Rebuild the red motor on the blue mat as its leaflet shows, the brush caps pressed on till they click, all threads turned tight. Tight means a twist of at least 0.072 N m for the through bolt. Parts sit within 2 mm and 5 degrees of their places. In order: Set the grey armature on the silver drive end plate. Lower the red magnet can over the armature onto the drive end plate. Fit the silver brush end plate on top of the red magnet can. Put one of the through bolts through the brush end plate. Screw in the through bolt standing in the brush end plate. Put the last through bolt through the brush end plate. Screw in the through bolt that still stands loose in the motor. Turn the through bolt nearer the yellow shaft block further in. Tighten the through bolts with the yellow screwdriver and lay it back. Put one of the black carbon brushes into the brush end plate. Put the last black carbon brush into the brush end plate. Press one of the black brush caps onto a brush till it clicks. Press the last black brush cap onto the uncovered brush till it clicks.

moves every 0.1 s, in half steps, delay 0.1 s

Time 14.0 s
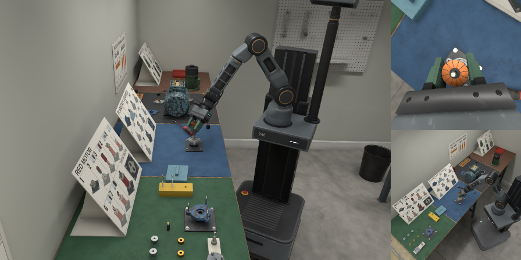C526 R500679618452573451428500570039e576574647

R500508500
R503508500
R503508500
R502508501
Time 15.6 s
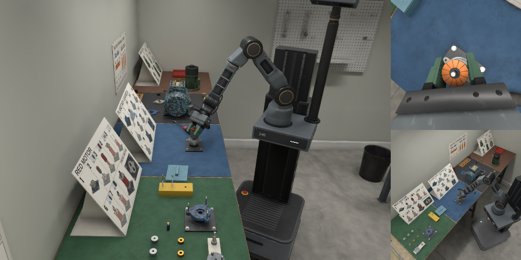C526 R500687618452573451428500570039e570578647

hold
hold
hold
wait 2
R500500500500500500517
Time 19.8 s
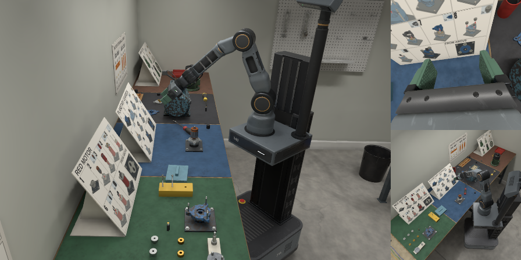C526 R457654662426568501500500600082e555567634

B545497436
B540497441
B534498449
B528498461
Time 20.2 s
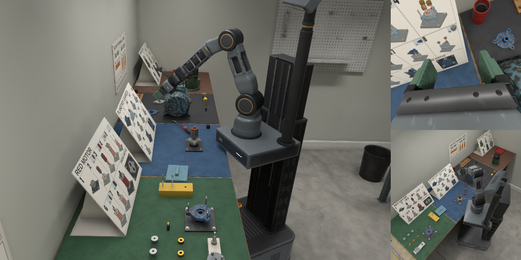C526 R449654678428568514519500598082e540567633

R501500498 B521499471
B514499481
R501500498
R500498497
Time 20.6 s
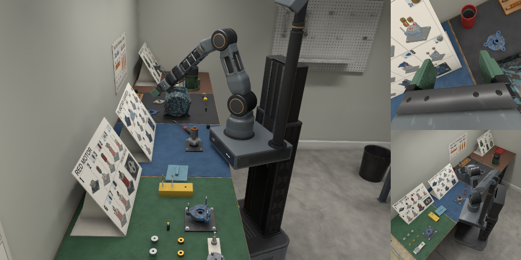C526 R446655683429568519525499597082e535567633

hold
R500500500
hold
hold
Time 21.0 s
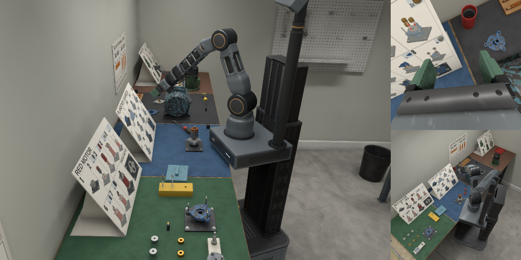C526 R447654683429568519525499597082e535567633

hold
hold
R499492502
R493484505
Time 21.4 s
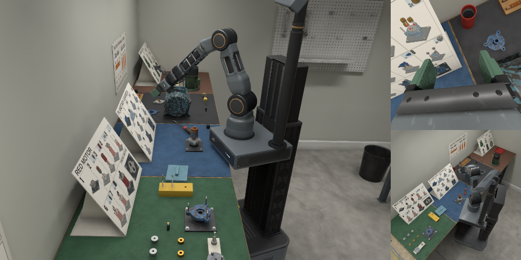C526 R447654683429568519525500597082e535567633

R481472513
R466466521
R442472537
R419484552
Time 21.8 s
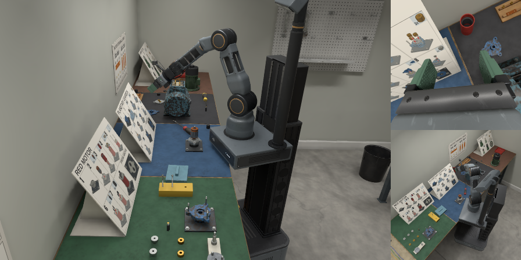C526 R437647690429568519525499597082e532569635

R410498557
R410508557
R415530554
R425554549
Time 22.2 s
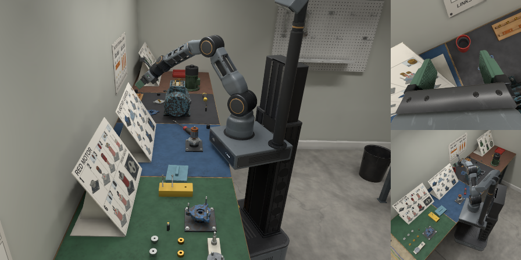C526 R420650701429568519525500597082e517581645

R445580534
R466596521
R482600511
R489592507500500500500
